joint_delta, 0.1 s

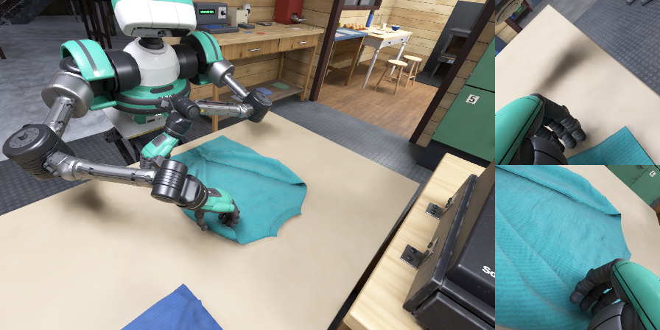R joints 86 43 -64 77 103 -76 -55, 605 -158 825, 1 0 -100, 11 99 0, 38, tips 16 21 125, 21 73 125, 4 73 125, -13 74 122, -28 76 110. L joints 81 13 -75 112 71 -69 -2, 342 -162 821, 0 0 -100, 8 100 0, 28, tips 15 -26 125, 21 -69 125, 4 -68 126, -12 -69 122, -28 -71 109. Torso joints 142. Base. Camera 924 -430 1331, -51 61 -61, 71 69 9

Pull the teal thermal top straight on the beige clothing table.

R499505487501510514497501t500500500i500500500m500500500r500500500l500500500 L494503496499497505493499t500499499i500500500m500500500r500499500l500499500 B500500500
